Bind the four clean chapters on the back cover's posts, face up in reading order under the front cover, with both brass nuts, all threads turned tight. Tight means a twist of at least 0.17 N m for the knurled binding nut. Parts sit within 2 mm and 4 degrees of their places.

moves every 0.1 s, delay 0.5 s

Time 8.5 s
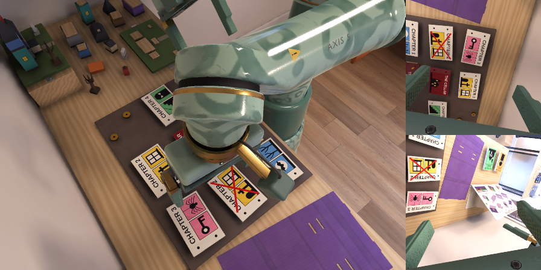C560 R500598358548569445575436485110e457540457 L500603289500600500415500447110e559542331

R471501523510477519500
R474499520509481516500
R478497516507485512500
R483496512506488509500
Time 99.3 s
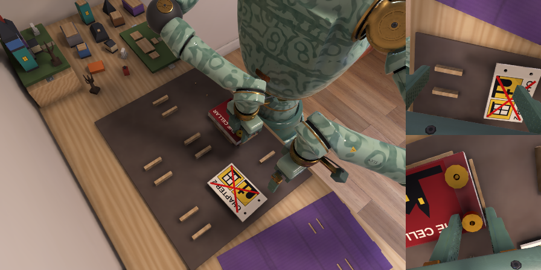C560 R526695364500600500555500416032e472616406 L553675321500600500418500442110e622632308

R500500500500444501500e499512504
R501500500500444501500
R501500501500444500500
R500499501500443500500
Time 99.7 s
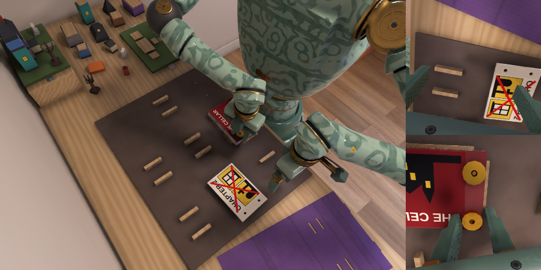C560 R526695364500600500585500447032e471617407 L553675321500600500418500442110e622632308

R500499500500444500500
R500499500500444500500
R500500500500444501500
R501500500500444501500e502511504
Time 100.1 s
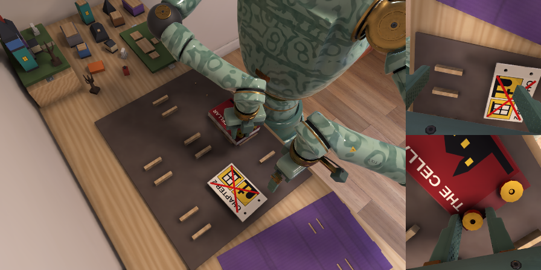C560 R526695364500600500596500528032e471622408 L553675321500600500418500442110e622632308

R501500501500444500500
R500500501500444500500
R500500501500444500500
R500499500500443500500
